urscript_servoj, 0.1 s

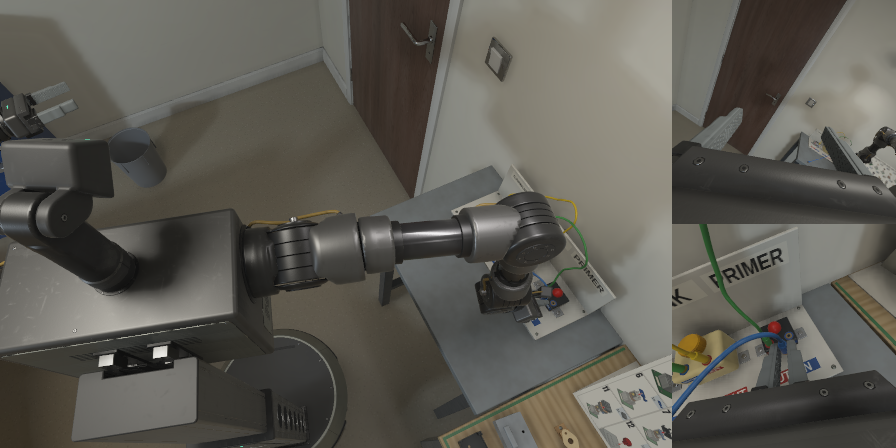R joints 21 94 -118 95 14 -52 -9, 47 -822 83, 5 -78 -63, -100 -6 0, 11. L joints 44 51 -10 121 -53 9 -78, 535 207 518, 46 -88 -8, -83 -46 31, 110. Torso joints 905. Base. Camera -223 -325 1186, 46 -1 -89, -14 -99 -7
servoj([0.3589, 1.6355, -2.0533, 1.6641, 0.2424, -0.9162, -0.1520]) # right
rq_move(230) # right
servoj([0.7651, 0.8845, -0.1796, 2.1149, -0.9279, 0.1619, -1.3613]) # left
rq_move(0) # left
set_torso([0.905])
set_base([0.000, 0.000, 0.0000])

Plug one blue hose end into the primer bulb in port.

servoj([0.3578, 1.6311, -2.0540, 1.6473, 0.2380, -0.9037, -0.1440]) # right
rq_move(255) # right
set_base([0.000, 0.000, -0.0002])
